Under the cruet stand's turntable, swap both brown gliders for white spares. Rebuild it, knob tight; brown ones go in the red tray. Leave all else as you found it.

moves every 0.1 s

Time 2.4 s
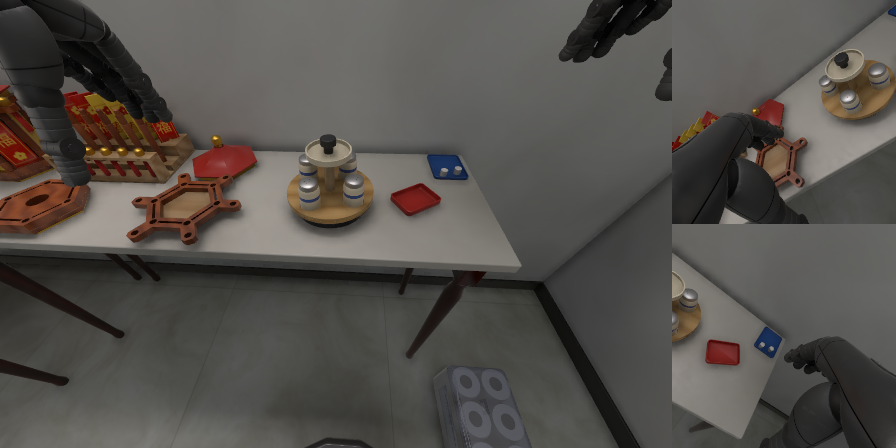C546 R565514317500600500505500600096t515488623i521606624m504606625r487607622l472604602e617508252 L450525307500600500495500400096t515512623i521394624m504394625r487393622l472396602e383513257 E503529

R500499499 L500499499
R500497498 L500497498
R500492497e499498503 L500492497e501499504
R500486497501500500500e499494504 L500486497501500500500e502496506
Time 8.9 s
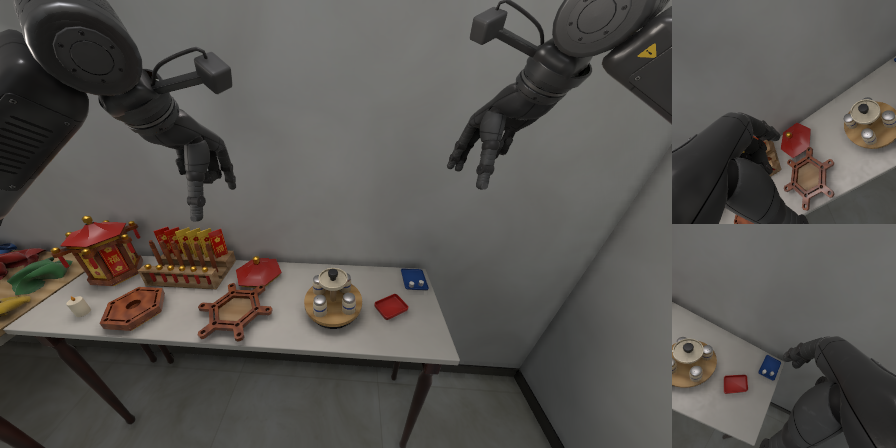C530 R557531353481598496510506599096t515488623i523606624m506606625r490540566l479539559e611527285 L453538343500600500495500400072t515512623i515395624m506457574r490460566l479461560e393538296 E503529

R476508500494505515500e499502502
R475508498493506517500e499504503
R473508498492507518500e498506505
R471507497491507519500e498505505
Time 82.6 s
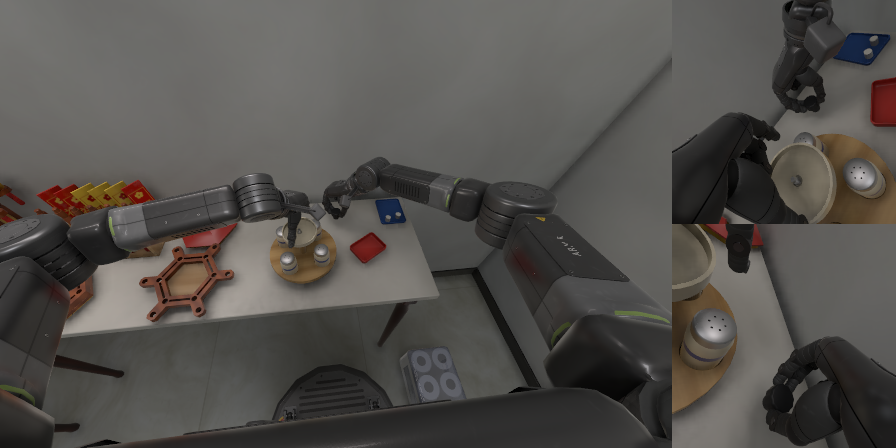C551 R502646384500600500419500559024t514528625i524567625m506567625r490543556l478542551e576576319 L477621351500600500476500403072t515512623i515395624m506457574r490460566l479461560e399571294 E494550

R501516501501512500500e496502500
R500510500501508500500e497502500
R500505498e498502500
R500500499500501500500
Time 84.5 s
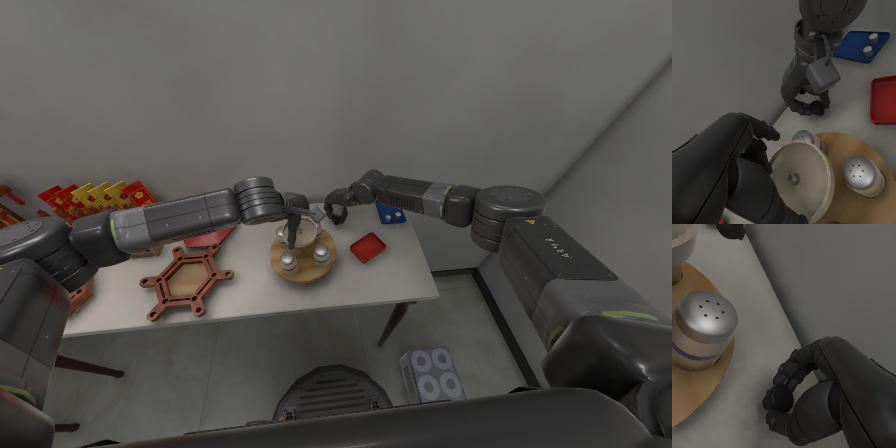C551 R502654384500600500428500569024t514528625i523567625m506567625r490543556l478542551e574578319 L477624351500600500476500403072t515512623i515395624m506457574r490460566l479461560e399572294 E494550

R500505499 L500510499
R501503499 L500505498
hold
hold
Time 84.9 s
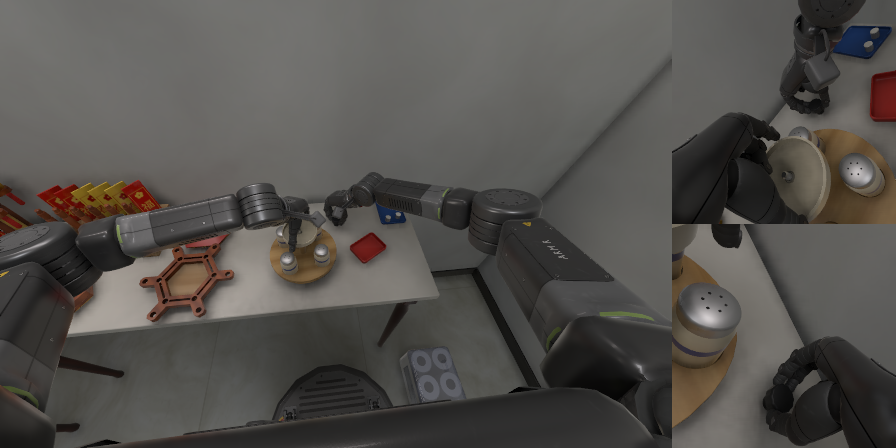C551 R502655385500600500428500569024t514528625i524567625m506567625r490543556l478542551e573579319 L477627351500600500477500403072t515512623i515395624m506457574r490460566l479461560e399574294 E494550

Rt501507498i500497499m500495498 Lt500497501i500508502
Rt500502500i500499500m500498500 Lt500495502i500510502
Rt500499500i500501500m500501500 Li500509501
Rt500499500i500502500m500502500 Lt500495501i500505500
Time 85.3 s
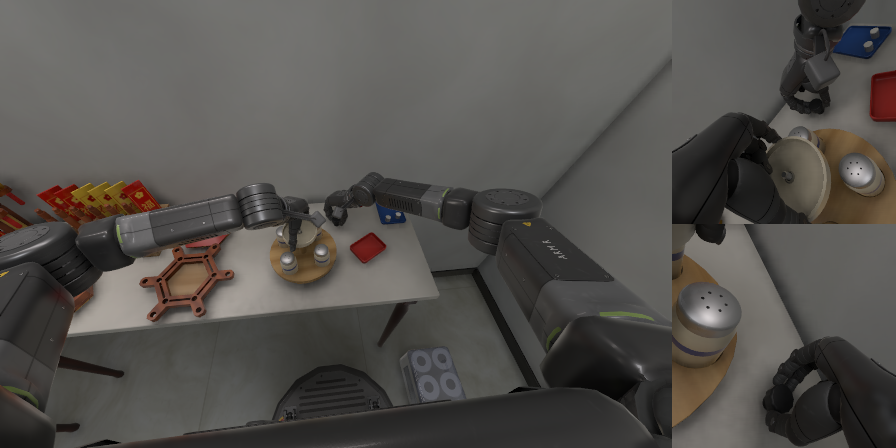C551 R502655385500600500428500569026t514526625i524567625m506568626r490543556l478542551e573579319 L477627351500600500477500403064t515509624i515403625m506457574r490460566l479461560e399574294 E494550

Rt500498500i500502500m500502500 Lt500494501i500505501l500500499
Rt500498500i500503500m500503500 Lt500488502i500510502m500500497r500500497l500500497
Rt500494500i500505500m500505500r500499501l500499501 Lt500484503i501515502l501500497
Rt500492500i500507500m500507500r500500503l500500503 Li501516502m500500497r500500497
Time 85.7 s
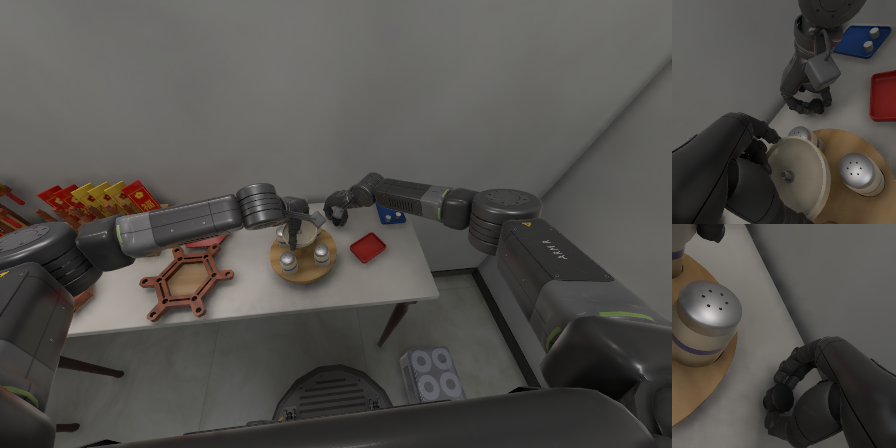C551 R502656384500600500428500569035t514522625i524572625m506573625r490543557l478542552e573579319 L477627351500600500477500403061t515507624i515403625m506457572r490460563l479461557e399574294 E494550

Rm500505500r500499504l500499504 Lt500484502i501517501m500500497r500500497l501499497
Rr500499503l501498506 Lm500500497
Rr500497504l501497504 Lm500500497r500500497l500500498
Rr500498504l500499502 Li500516502m500500497r500500497l500500498
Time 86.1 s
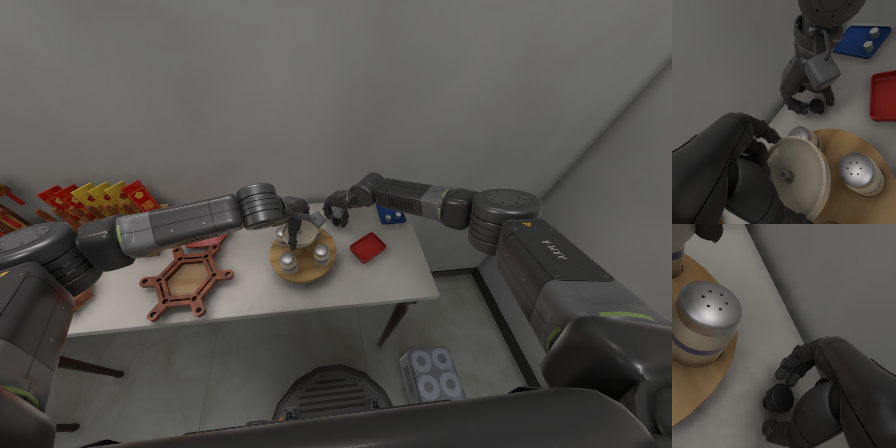C551 R502655384500600500428500569044t514517625i524576625m506576626r490540562l478539558e573579319 L477627351500600500477500403061t515506624i516404625m506457568r490460560l479460555e399574294 E494550

Rr500498503l500500502
Rr500500502 Lm501500497r500499498l500499498
Rr500500502
hold
Rr500501501 Lm500499498r500499499l500499499
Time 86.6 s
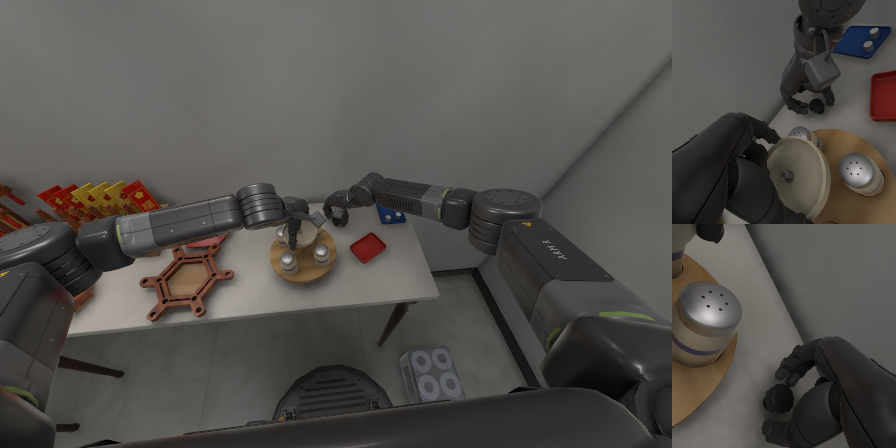C551 R502655385500600500428500569044t514517625i524576625m506576626r490540566l478540559e573579319 L477627351500600500477500403061t515506624i515403625m507456564r490459557l478459552e399574294 E494550

Rl501499500
hold
Lm500499499r499499499l500499499
R499499499
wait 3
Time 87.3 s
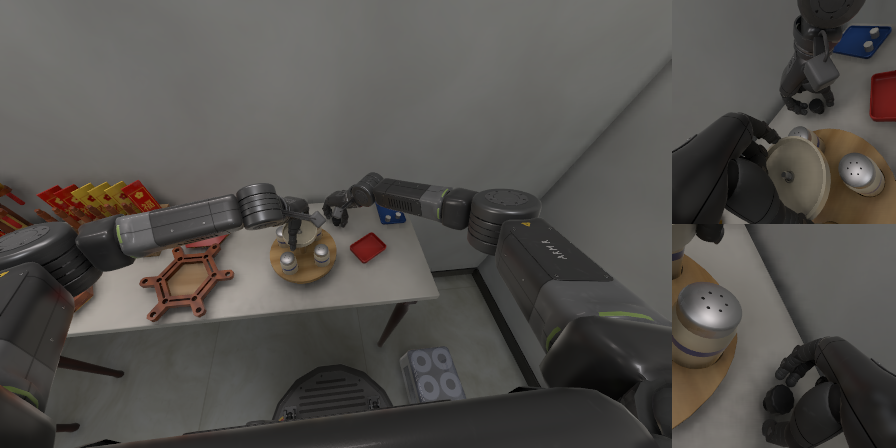C551 R502655385500600500428500569044t514517625i524576625m506576626r490540566l479539559e573579319 L477627351500600500477500403062t515506624i515403625m507455562r490458556l478458551e399574294 E494550

L501490499
L501481499
L500479498
L497483496500499500500
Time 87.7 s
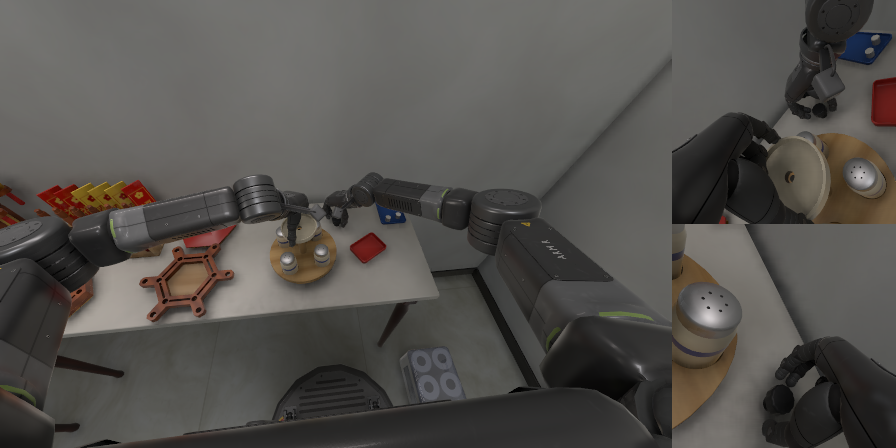C551 R502656385500600500428500569044t514517625i524576625m506576626r490540566l479539559e573579319 L477621350500600500477500403062t515506624i515403625m507455562r490458556l478458551e399572294 E494550

L491486490
R500497499500501500500 L484488484500499500500
R500490498500502500500 L474490485e477491483
R500481498500503500500t501503500i500497500m500497500 L464493491500499500500e472490477
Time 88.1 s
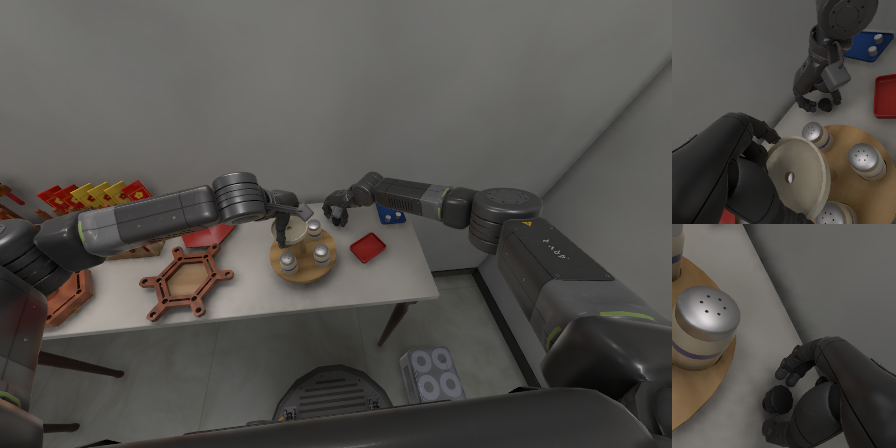C551 R501654384500600500429500570044t514517625i524576625m506576626r490540566l479539559e574578319 L470616345500600500478500402062t515506624i515403625m507455562r490458556l478458551e392569289 E494550

R498470495500506500500t501505499i500498500m500498499 L457500500500499500500e472493473
R494462491500508500500t501510499i499496500m500496499r500500498l500501499 L453507508500498500500e475496472
R488459483500508500500t500501500i500499500m500499500r500500501l500500501 L454516515e482500477
R484460477500509500500r500500501l500500501 L460524520500498500500e490504485
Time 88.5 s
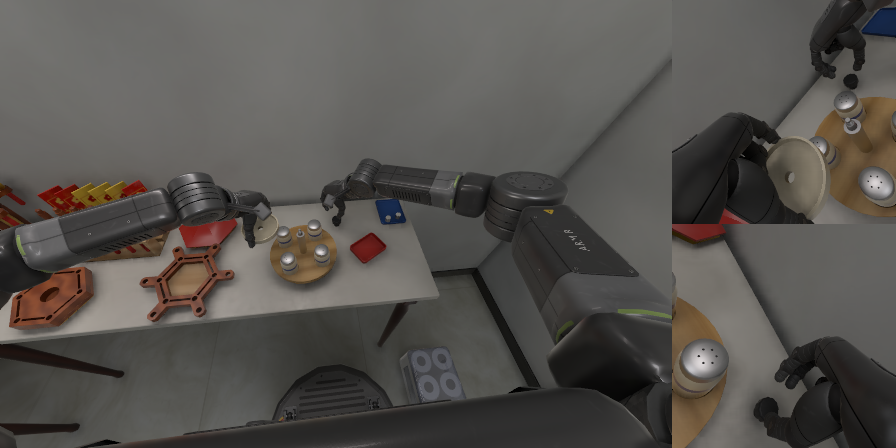C551 R499640381500600500436500577034t515524624i523573625m506573625r490540565l479539559e578570320 L451620348500600500480500402062t515506624i515403625m507455562r490458556l478458551e382567278 E494550

R480462472500510500500l500500501 L466532524
R479464469499510500500 L474536525500498500500
R477468466499510500500 L483541525
R475471465500510500500 L491544524
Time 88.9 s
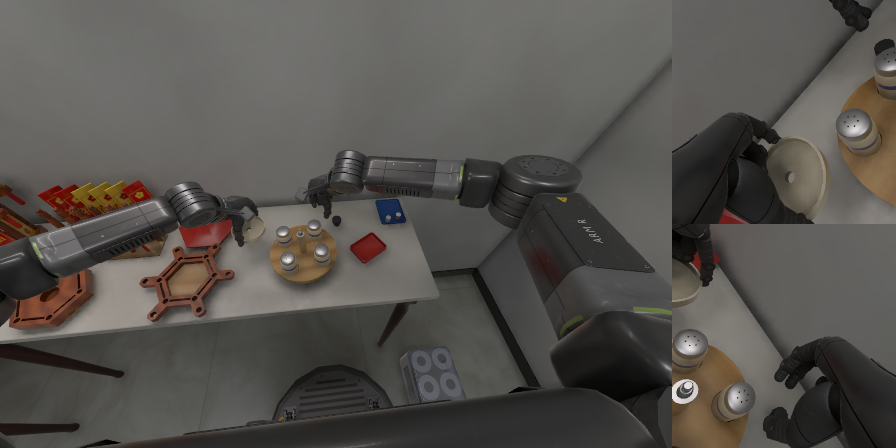C551 R490624368500600500448500586038t515520625i524573625m506573625r490540566l479539560e578564322 L439635359500600500483500401062t515506624i515403625m507455562r490458556l478458551e382572277 E494550

R475477464500509500500e480490506 L497543521501498501500
R477484466499508500500e477491506 L501538517
R481494472499507500500 L504528511
R486502479500505500500 L505518507
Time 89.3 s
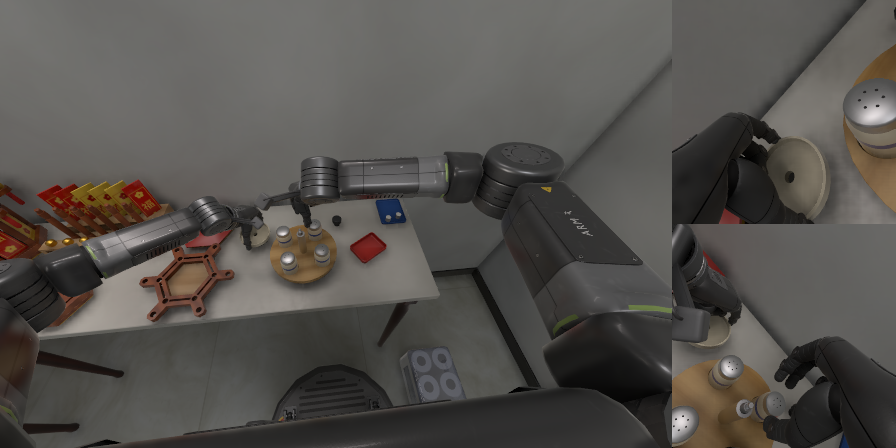C551 R480617354500600500460500591038t515520625i524573625m506573625r490540566l479539560e569561324 L437652367500600500484500401062t515506624i515403625m507455562r490458556l478458551e389580282 E494550

R492508487500504500500 L504508503
R497511493500503500500 L503501500500499500500
R500507497
hold
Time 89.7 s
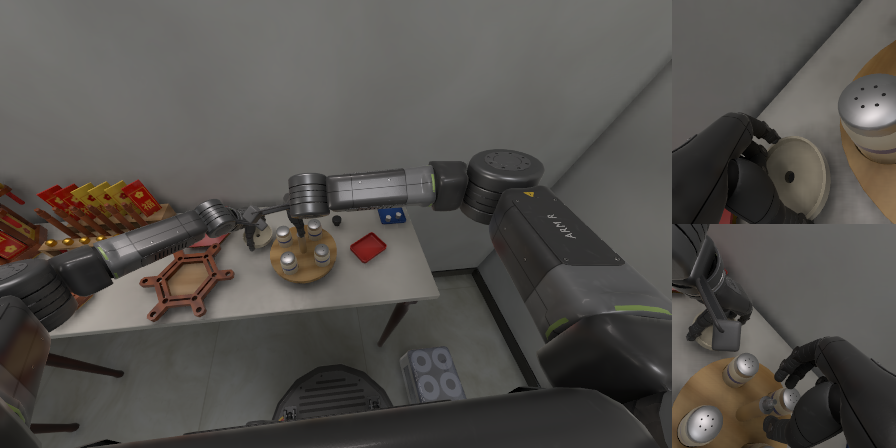C551 R477621350500600500464500593038t515520625i524573625m506573625r490540566l479539560e566564324 L438655368500600500485500401062t515506624i515403625m507455562r490458556l478458551e391581283 E494550

hold
R501499499
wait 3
R502499499
hold
hold
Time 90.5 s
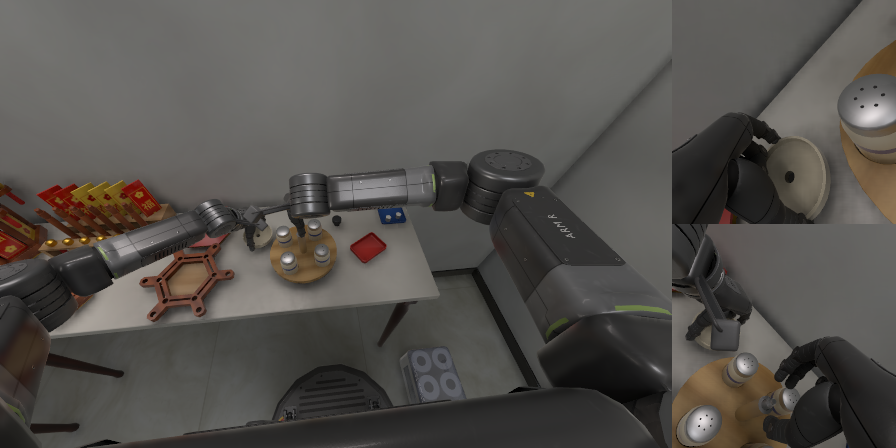C551 R477621350500600500463500593038t515520625i524573625m506573625r490540566l479539560e566564324 L438655368500600500485500401062t515506624i515403625m507455562r490458556l478458551e391581283 E494550

hold
R501507499 L501503500e502499502
R501515500 L501507500e503501502
R501519499 L501508500e503503501
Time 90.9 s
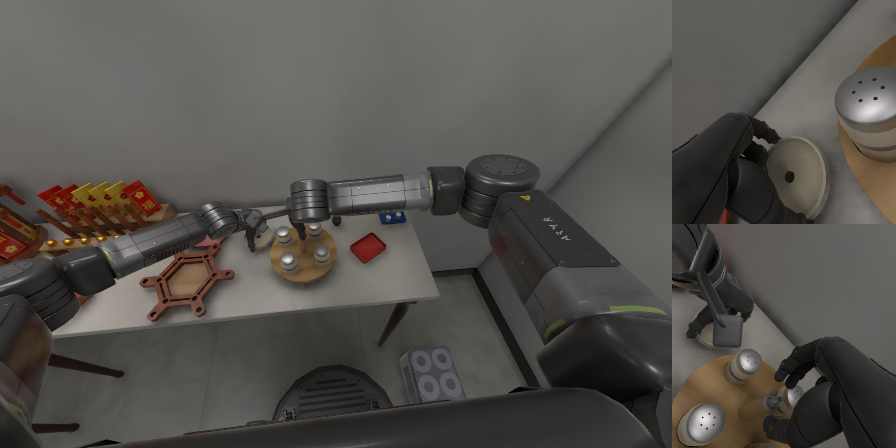C551 R477626351500600500464500593038t515520625i524573625m506573625r490540566l479539560e566565324 L438657368500600500485500401062t515506624i515403625m507455562r490458556l478458551e392582283 E494550

R501518499 L501506499
R501514499
R501508499
R501503499
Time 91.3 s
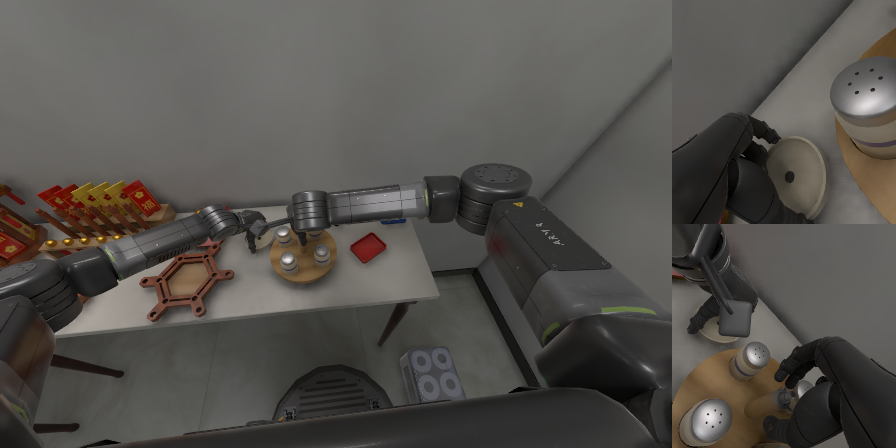C551 R477631350500600500464500593038t515520625i524573625m506573625r490540566l479539560e565569323 L438658368500600500485500401062t515506624i515403625m507455562r490458556l478458551e392582283 E494550

hold
hold
Rt500504500i500497500m500497500 L501499499t500489502i500513502r500499500
Rt500506500i500495500m500495500 Lt500496501i500504501
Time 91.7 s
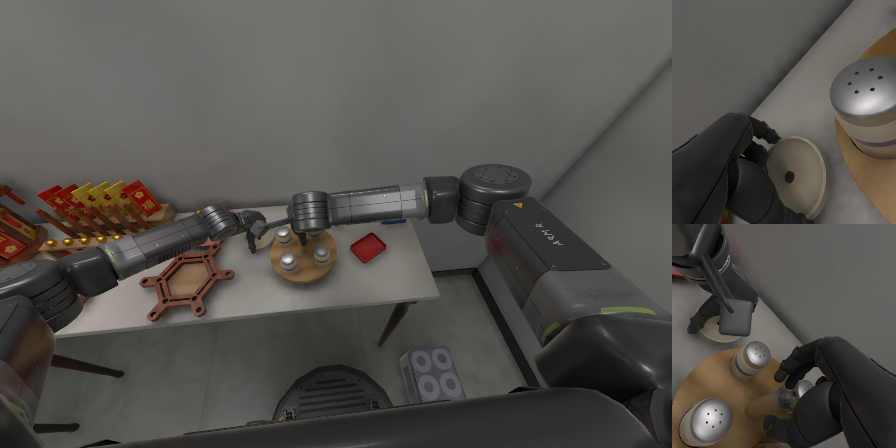C551 R477631350500600500463500593034t515522625i524572625m506572625r490540566l479539560e565569323 L438659368500600500485500401062t515506624i515403626m507455562r490458556l478458551e392582283 E494550

Rt500506500i500495500m500495500 Lt500501500i500499500r500501500
Rt500506500i500495500m500495500 Lt500501500i500499500r500501500
Rt500505500i500495500m500495500 Lt500501500i500498500
Rt500505500i500495500m500495500 Lt500501500i500498500
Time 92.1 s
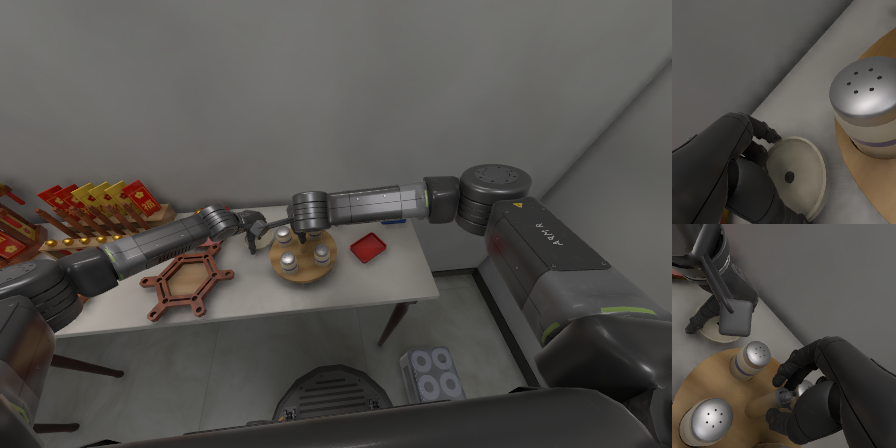C551 R477631351500600500463500593021t515529625i524565625m506565625r490540566l479539560e565569323 L438658368500600500485500401067t515509624i515400625m507455562r490458556l478458551e392583283 E494550

R501499499t500505500i500495500m500495500 Lt500504499i500494499m500501502r500500501l500501501
Rt500501500i500495500m500495500 Lm500501506r500502503l501502504
Ri500495500m500495500 L501499500r500501506l500501503
Rt500505499i500499500m500499500 Lt500501500m500500506l501502505
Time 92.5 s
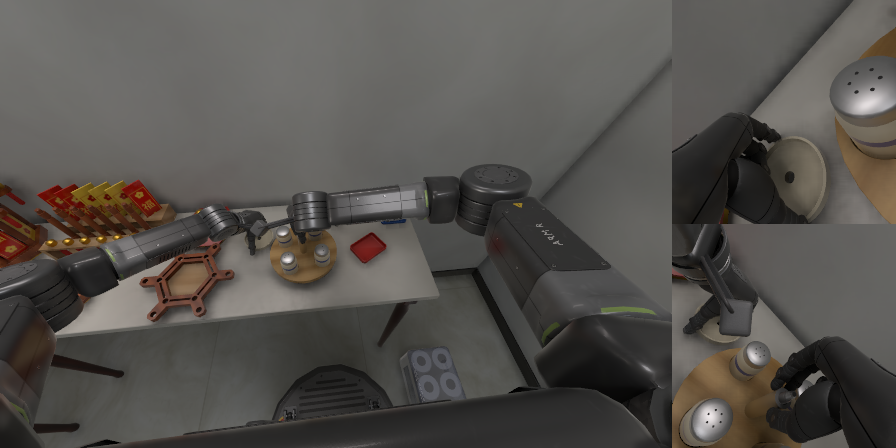C551 R477631351500600500464500593016t515529625i524560626m506560626r490540566l479539560e565569323 L438659368500600500485500401071t515513623i515397624m507456568r490460561l478459554e392583283 E494550

Rt501512497i499498499m500498499r500500498l500500499 Lm499500506r500500503l500500503
Rt502517495i499496498m500496497r500500497l501500497 Lr500500502l500500503
Rt502517495i499493498m500494497 Lm500500503r500500502l500500502
Ri499492497m500493497r500500497l501501497 Lr500500502
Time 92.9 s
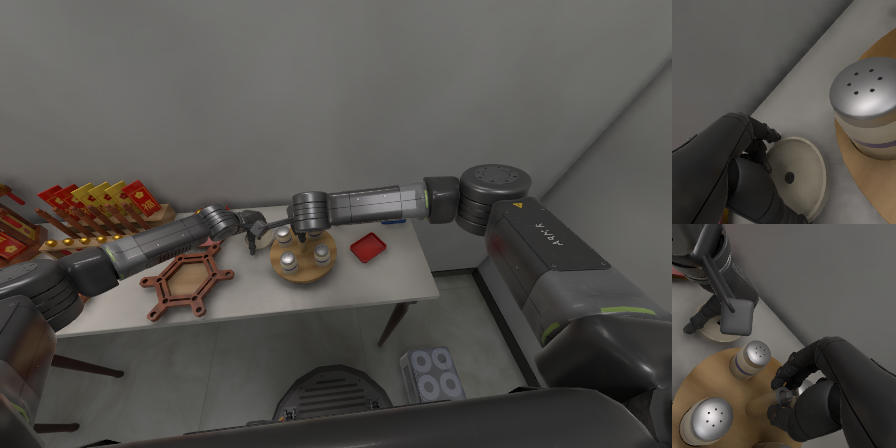C551 R477632350500600500464500593013t515532625i524561626m506561625r490540563l479539557e565569323 L438659368500600500485500401071t515512623i515397624m506456573r490460564l478460558e392583283 E494550

Rr500500497l501500497 Lr500500502
Rl500500498 Lr500500502l501500501
Ri498493498r500500497l500500498 Lm500500501
hold
Rr500501497l500501498 Ll500501501
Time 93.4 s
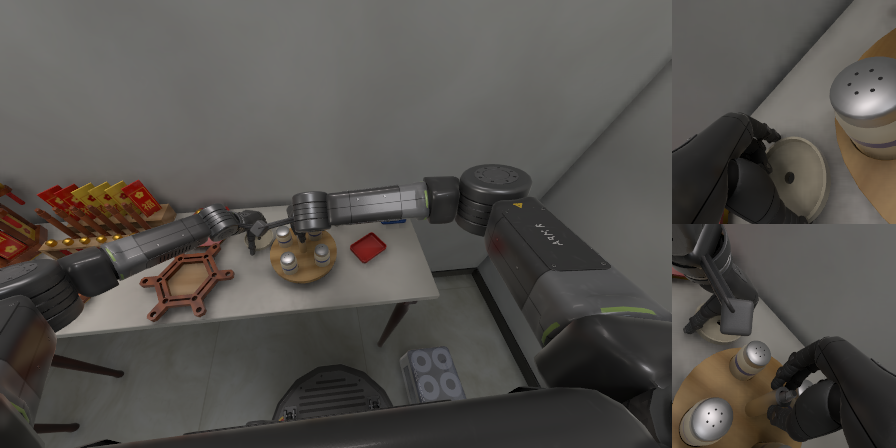C551 R477632350500600500464500593013t515532625i524561625m507561625r490540559l479540554e565569323 L438659368500600500485500401071t515512623i515397624m506456574r490460566l479460559e392583283 E494550

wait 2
Rr500501498l500501498
hold
R501494499 L501496499500500499500
R501486499r499501499 L500490499500498497500
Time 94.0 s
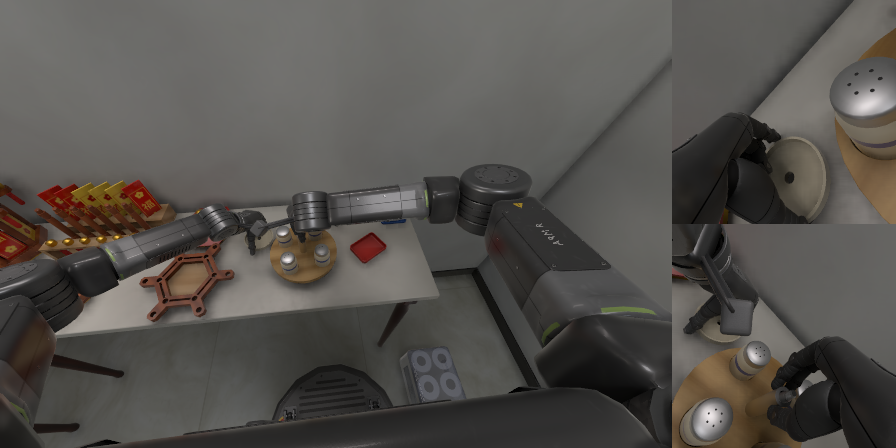C551 R477631350500600500463500593013t515532625i524561625m507561625r490542556l478541551e565569323 L438658368500600500485500401071t515512623i515397624m506456575r490460566l478461560e392582283 E494550

R501477499 L500484498500495495500
R501472499e501483503 L501481496500494494500
R501470500 L503481490499493493500
R501470500 L506481482499491491500
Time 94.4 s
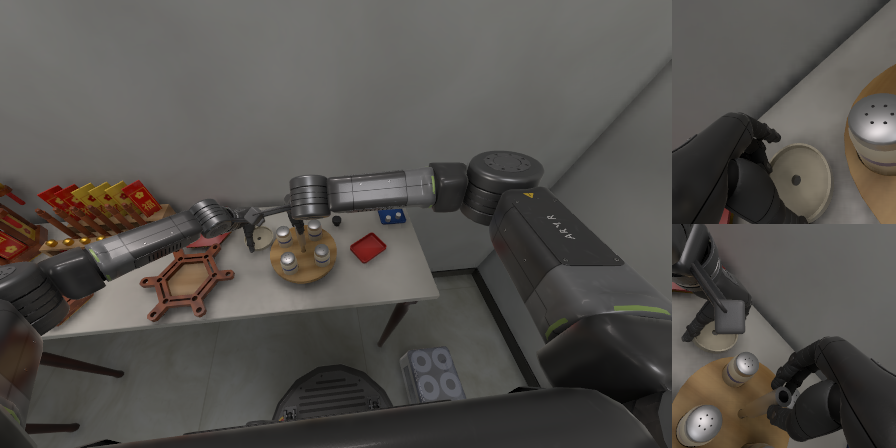C551 R477620350500600501463499593013t515532625i524561626m507561625r490542556l478541551e566563324 L439651366509600500494501400071t515513623i515397624m506456575r490460566l478461560e389581280 E494550

R501470499 L508483474500489490500
R501469499 L510485469500489489500
R501471499 L510489467500489488500
R501472499e501484501 L511492466501488488500
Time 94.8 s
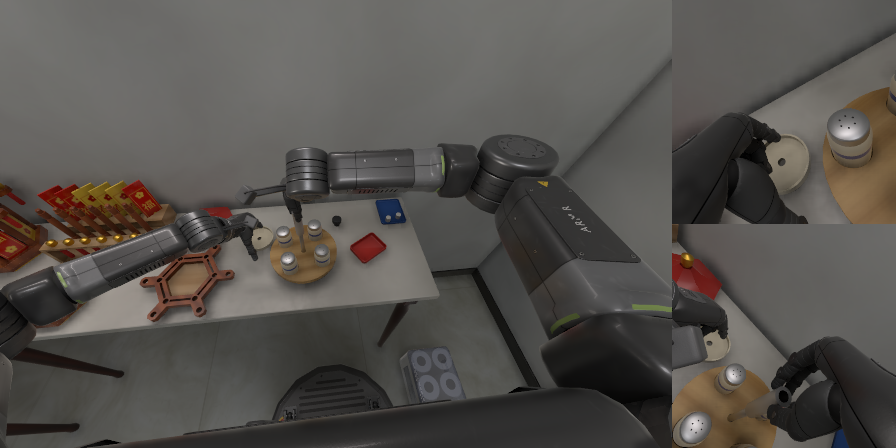C551 R477608351500600500464500593013t515532625i524562626m507561625r490542556l478541551e567557325 L443645354525597503511500401071t515513623i515397624m506456575r490460566l478461560e382582270 E494550

R502476503e500484501 L511497469502489489500
R504481510 L510501472502491490500e492506479
R507489521 L507504478501493492500
R511495533 L505505487501495494500
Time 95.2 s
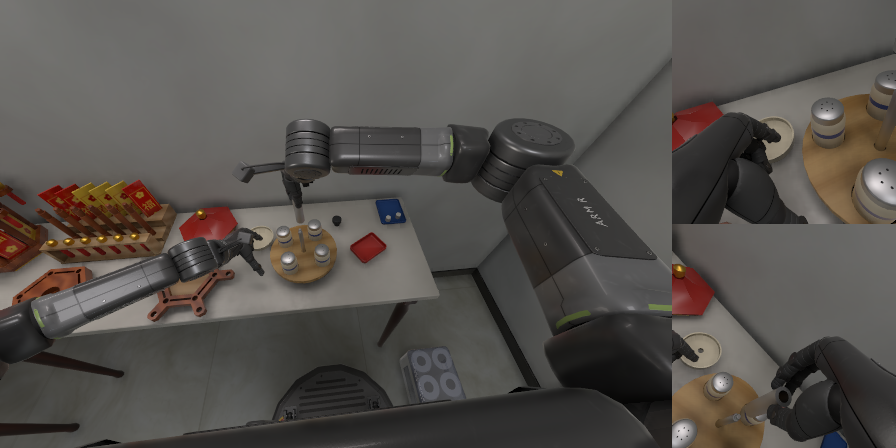C551 R479600356500600500463500593013t516533625i524562626m507561625r490542556l478541551e568552325 L447645343538592510525501403071t515513623i515397624m506456575r490460566l478461560e379585261 E494550

R513506540 L503505494500497497500
R514516544
R513526542 L501500499
R512535537e494517500
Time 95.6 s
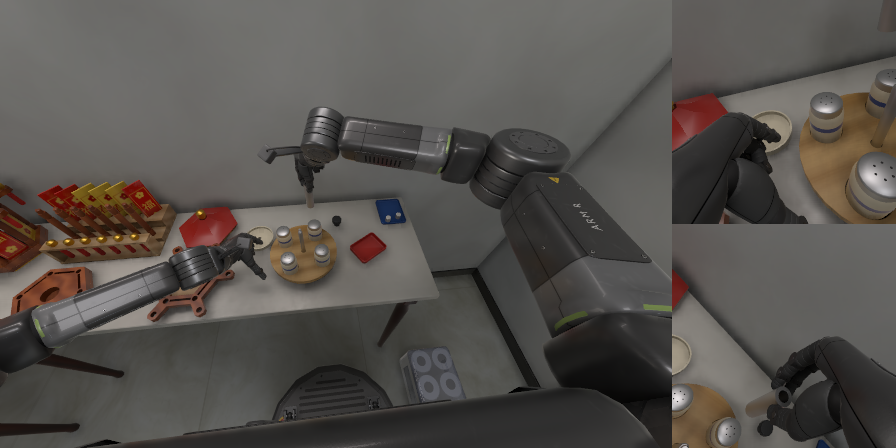C551 R484607374500600500463500593013t516533625i524562626m507561625r490542556l478541551e568557325 L448647342541591512527500404071t515513623i515397624m506456575r490460566l478461560e378586260 E494550

R509542529t500515495i499492497r500501500e493520499
R507546521e492523498
R505547513
R504545508
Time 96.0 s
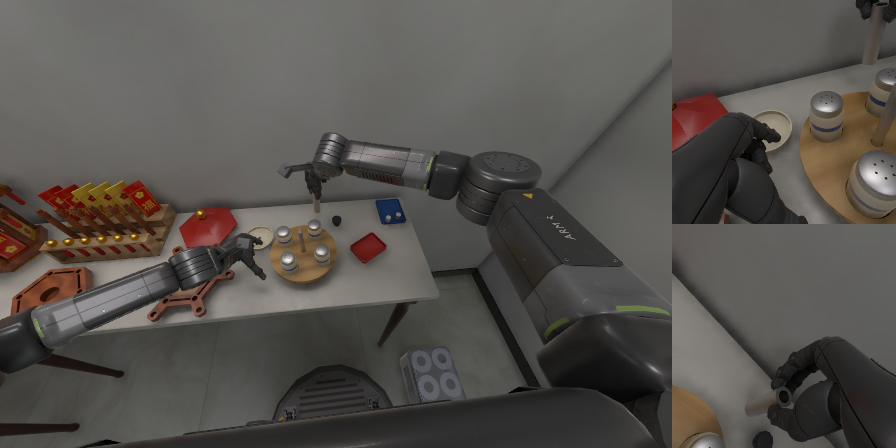C551 R487626384500600500463500593013t515533624i524561625m507561625r490543556l478541551e565566324 L448647341540591512527500404071t515513623i515397624m506456575r490460566l478461560e379586259 E494550

R502537503
R501526501
R501513500
R501505499
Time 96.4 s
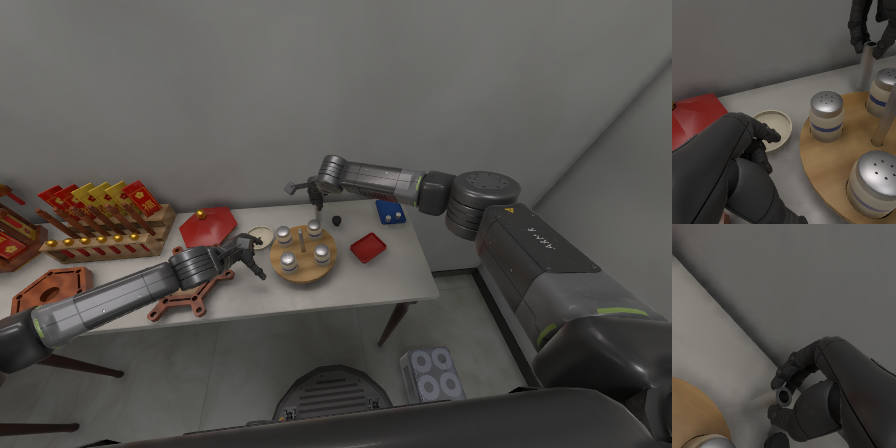C551 R487639386500600500463500593013t515533624i524561625m507561625r490543556l478541551e562573322 L448647341540591511527500404071t515513623i515397624m506456575r490460566l478461560e378586259 E494550

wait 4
L501499500
hold
hold
hold
R501503499
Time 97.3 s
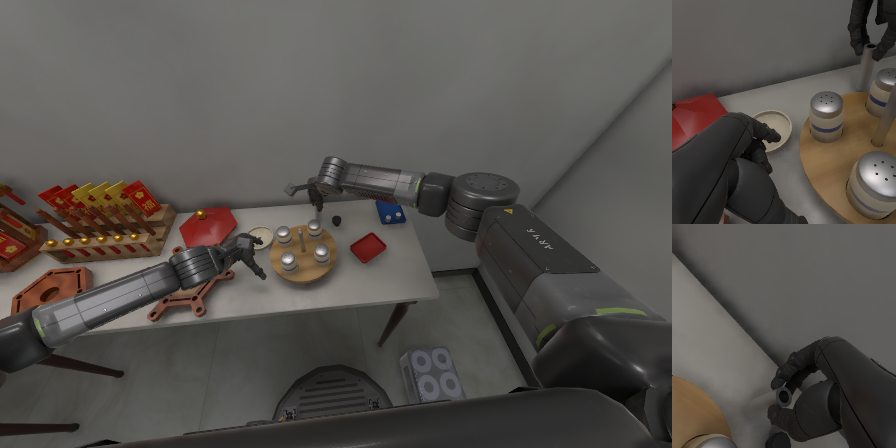C551 R487639386500600500463500593013t515533624i524561625m507561625r490543556l478541551e562573322 L448647342540591511527500404071t515513623i515397624m506456575r490460566l478461560e379586260 E494550

R501507499
R501508499
R500506499t501511497i499494499m499495498
R501503499t500504499i500498499m500498499
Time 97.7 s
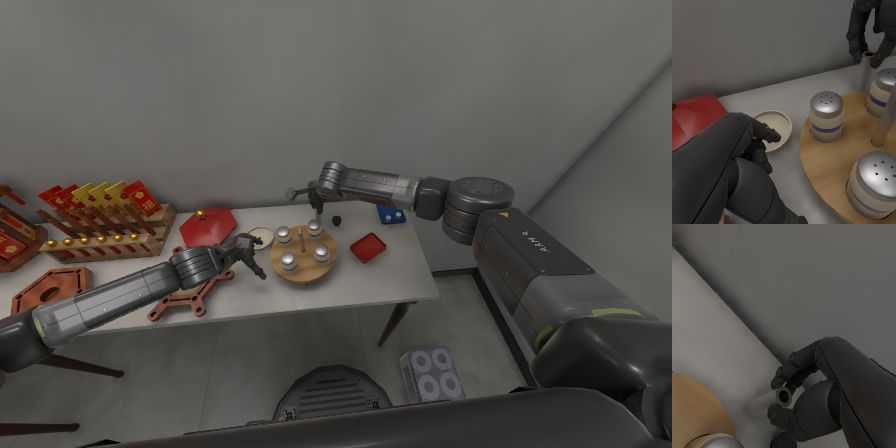C551 R487643386500600500463500593013t515533625i524561626m506561625r490543556l478541551e561575322 L448647342540591511527500404071t515513623i515397624m506456575r490460566l478461560e379586260 E494550

R501500499500501500500t500499500i500501500m500501500
Rt500499500
R501499499500500500500t500498500i500502500m500502500
Rt500498500i500502500m500502500
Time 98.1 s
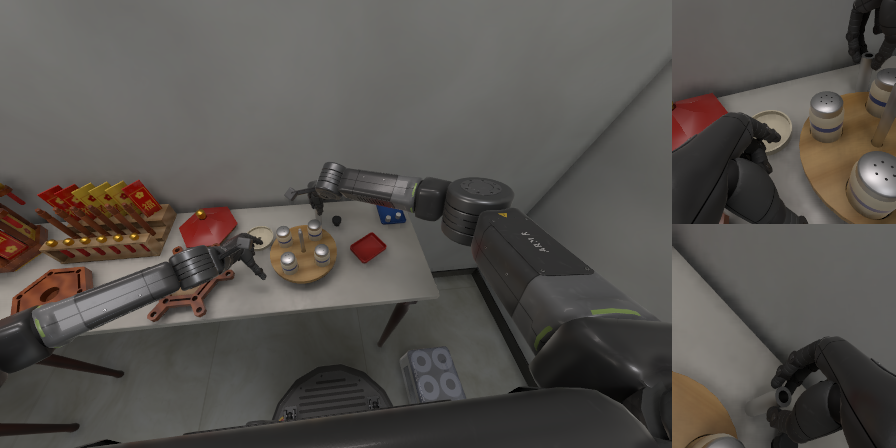C551 R487643386500600500464500593018t515530625i525563625m506563625r490543556l478541551e561575322 L448647342540591511527500404071t515513623i515397624m506456575r490460566l478461560e379586260 E494550

Rt500494500i500506500m500506500r500499501l500499501
Rt500490500i499510500m500510500r500500503l501498503
Ri499508500r500499504l501498505
Rr500497504l500499503
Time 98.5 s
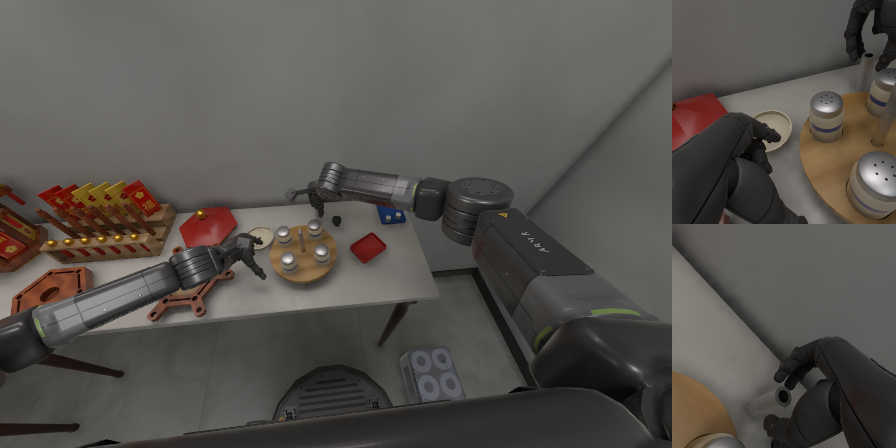C551 R487643386500600500464500593037t515521625i524573625m506573625r490542560l479539555e561575322 L448647342540591511527500404071t515513623i515397624m506456575r490460566l478461560e379586260 E494550

Rt500499500r500498505l500500502
Rr500499505l500500502
Rr500500504
Rl501500502
Rl501500502
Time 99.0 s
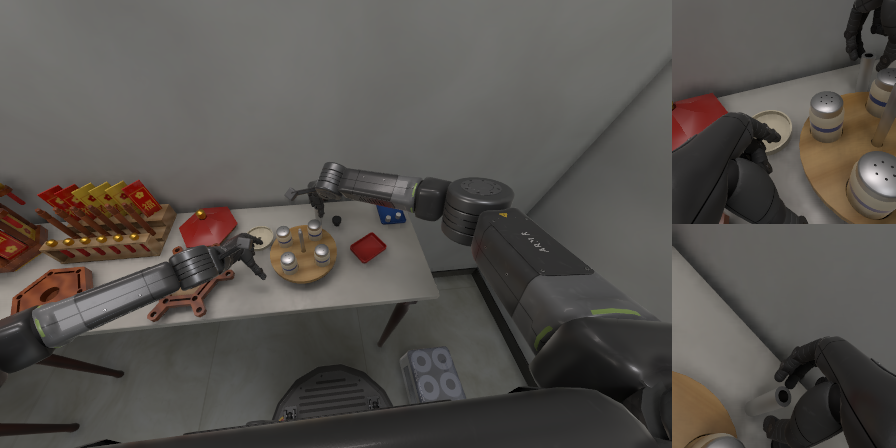C551 R487643386500600500464500593038t515520625i524573625m507573625r490540565l479539558e561575322 L448647342540591511527500404071t515513623i515397624m506456575r490460566l478461560e379586260 E494550

R501498499r500500501
Rl500500502
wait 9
R501490499499500502500e503493502
R502482499499501504500t500498500i500502500m500502500
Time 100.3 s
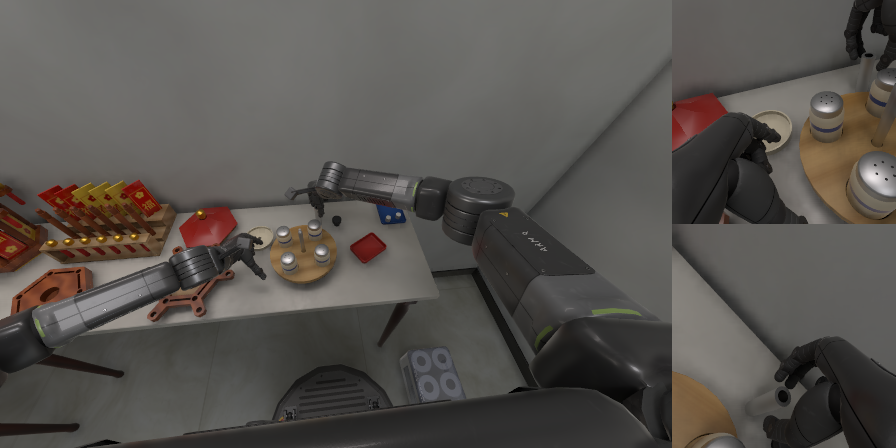C551 R487641385499600500464500593038t515520625i524573625m507573625r490540566l478539560e562574322 L448647342540591511527500404071t515513623i515397624m506456575r490460566l478461560e379586260 E494550

R506478495498501505500t500492500i500508500m500508500
R510478489498501506500t500487500i500513500m500513500
R518478479497502508500t500483500i500516500m500516500
R525482468496502510500t500482500i500517500m500517500
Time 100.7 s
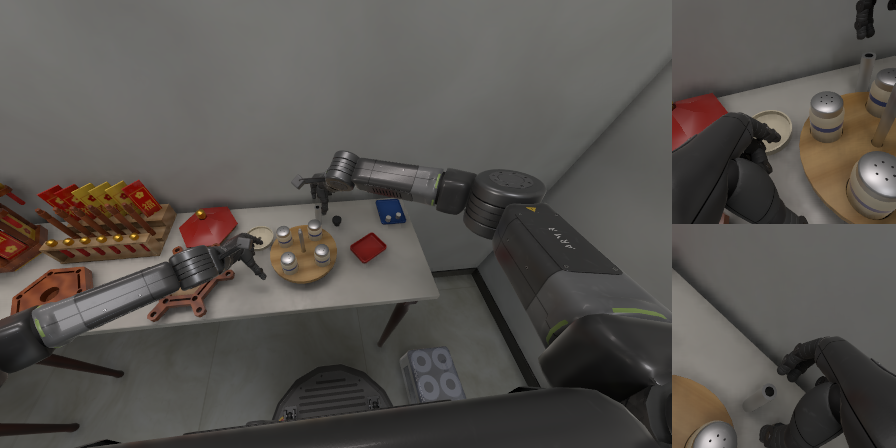C551 R491632381490599497466500594063t515508625i524586626m507586626r490540566l478539560e573571321 L448647342541591511527500404071t515513623i515397624m506456575r490460566l478461560e379586260 E494550

R530491462496502511500t500482499i500514500m500517500e553502484
R531500460496503512500t501486498i500513499m500515500e552505479
R528511464496502511500i500509499
R523520470496502510500
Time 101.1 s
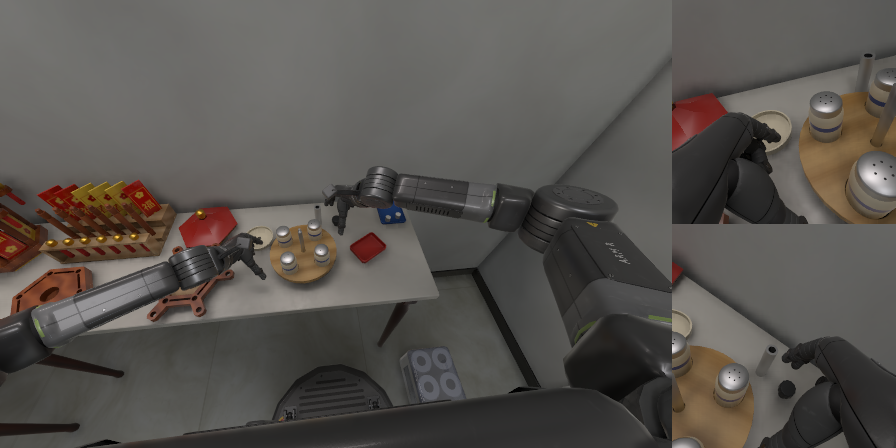C551 R502631365473596492470499595096t515489624i524605625m507605626r490540566l478539560e594573313 L448647342540591511527500404071t515513623i515397624m506456575r490460566l478461560e378586260 E494550

R516529479496502509500 L501499500
R511533486497502509500t500499500
R507529492498501507500
R503520497499501505500
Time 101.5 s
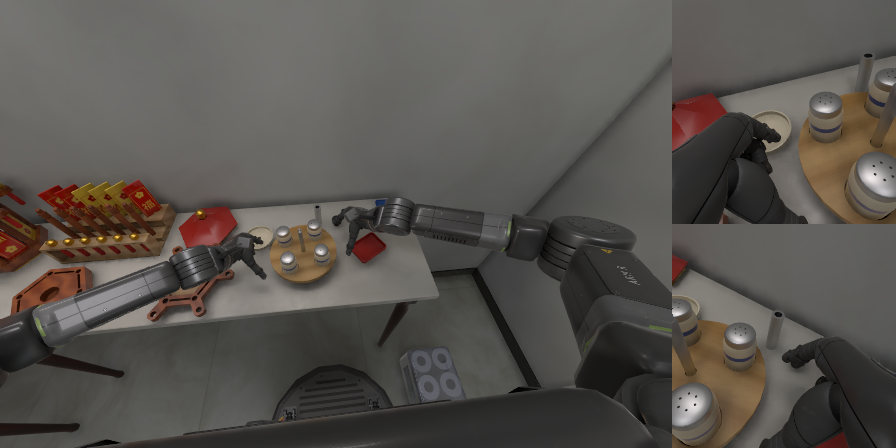C551 R507644359461592489472500596096t515488623i524604625m507606626r490540566l478539560e601582306 L448647342540591511527500404071t515513623i515397624m506456575r490460566l478461560e378586260 E494550

R501510499
R500503499
R500499500500500500500
hold
